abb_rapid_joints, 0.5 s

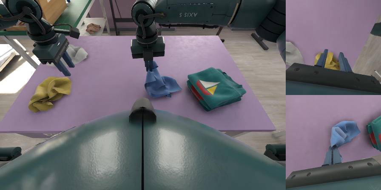R joints 97 15 -99 90 -85 88 74, 454 -27 963, 1 -10 -100, 0 -100 10, 2. L joints 94 62 -91 109 -88 92 -43, 432 288 981, 0 0 -100, -100 0 0, 36. Torso joints 396. Base. Head 0 57. Camera 99 0 1310, 54 0 -84, 0 -100 0
T_ROB_R: MoveAbsJ [97.0,14.6,-98.9,89.9,-85.0,88.2,74.2], vmax, fine, tool0;
T_ROB_R: g_MoveTo 2.2;
T_ROB_L: MoveAbsJ [93.6,62.0,-91.1,108.8,-87.6,91.6,-43.3], vmax, fine, tool0;
T_ROB_L: g_MoveTo 36.0;
Set_torso [395.6];
Set_base [0.0,0.0,0.0];
Set_head [-0.1,57.3];

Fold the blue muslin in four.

T_ROB_R: MoveAbsJ [93.9,5.6,-101.6,82.5,-87.4,87.7,76.0], vmax, fine, tool0;
T_ROB_R: g_MoveTo 0.0;
